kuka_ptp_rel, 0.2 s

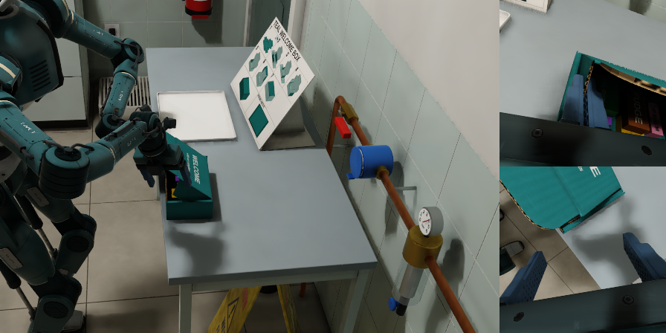R joints 85 47 -101 117 69 -64 -4, 445 -135 932, 26 18 -95, 95 -22 22, 91. L joints 51 26 -103 113 -17 -97 110, 447 82 873, 90 13 -42, 18 -98 7, 2. Torso joints 438. Base. Camera 561 -1388 1948, 5 80 -60, 100 -1 7

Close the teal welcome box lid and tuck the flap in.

R: PTP_REL {A1 2.87, A2 -9.16, A3 -0.62, A4 -5.04, A5 6.66, A6 -5.62, A7 -6.12}
R: GRIP(98.1)
L: PTP_REL {A1 0.03, A2 0.00, A3 0.03, A4 0.08, A5 0.03, A6 -0.07, A7 -0.06}
L: GRIP(0.3)
